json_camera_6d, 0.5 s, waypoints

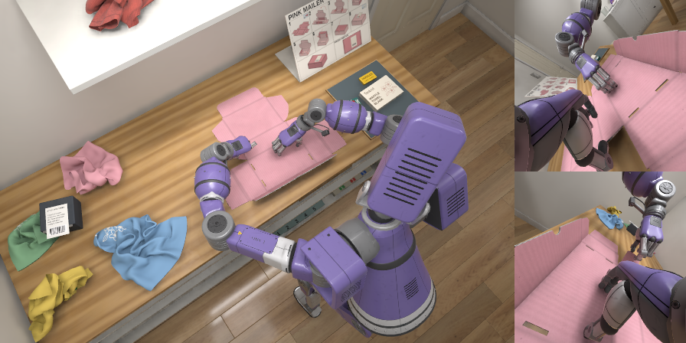R 125 -92 1542, -3 39 92, -89 40 -20, 70, tips 15 2 124, 21 88 125, 4 87 125, -12 90 122. L -64 -76 1485, -8 10 99, -86 49 -11, 29, tips 16 -17 107, 16 -79 108, 6 -44 74, -10 -40 66. Base. Camera 2212, 2 -40 -92
{"right": {"position": [0.125, -0.092, 1.542], "rotation": [0.449, 0.827, -0.338, -0.893, 0.404, -0.198], "gripper": 0.070, "thumb": [0.015, 0.002, 0.124], "index": [0.021, 0.088, 0.125], "middle": [0.004, 0.087, 0.125], "ring": [-0.012, 0.090, 0.122]}, "left": {"position": [-0.064, -0.076, 1.485], "rotation": [0.502, 0.864, -0.047, -0.862, 0.494, -0.115], "gripper": 0.029, "thumb": [0.016, -0.017, 0.107], "index": [0.016, -0.079, 0.108], "middle": [0.006, -0.044, 0.074], "ring": [-0.010, -0.040, 0.066]}, "base": [0.000, 0.000, 0.000]}

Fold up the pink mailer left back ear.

{"right": {"position": [0.129, -0.084, 1.557], "rotation": [0.456, 0.820, -0.347, -0.890, 0.411, -0.199], "gripper": 0.068, "thumb": [0.015, 0.005, 0.125], "index": [0.021, 0.088, 0.125], "middle": [0.004, 0.089, 0.126], "ring": [-0.012, 0.090, 0.122]}, "left": {"position": [-0.095, -0.048, 1.531], "rotation": [0.492, 0.869, -0.051, -0.871, 0.492, -0.009], "gripper": 0.030, "thumb": [0.016, -0.017, 0.106], "index": [0.016, -0.079, 0.108], "middle": [0.006, -0.044, 0.075], "ring": [-0.010, -0.040, 0.066]}, "base": [0.000, 0.000, 0.000]}
